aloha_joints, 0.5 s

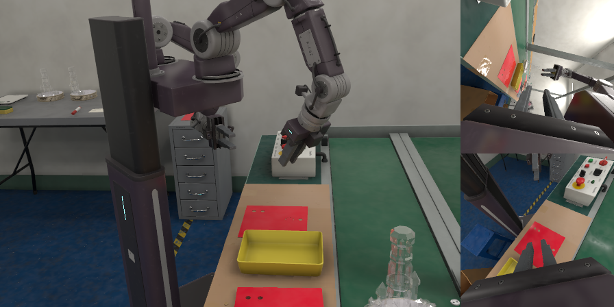R joints 83 57 100 5 58 3, 105 -425 206, 0 57 -82, 100 0 0, 20. L joints -8 108 106 88 89 55, 156 -91 162, -18 -98 0, 0 0 100, 29. Torso joints 794. Camera -670 -1304 661, 53 78 -35, 81 -58 -6
[-0.139, 1.893, 1.859, 1.536, 1.552, 0.957, 0.27, 1.457, 0.990, 1.740, 0.079, 1.019, 0.051, 0.18, 0.794]

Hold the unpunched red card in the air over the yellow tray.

[-0.138, 1.874, 1.888, 1.535, 1.551, 0.946, 0.27, 1.458, 0.971, 1.749, 0.077, 1.029, 0.051, 0.18, 0.740]
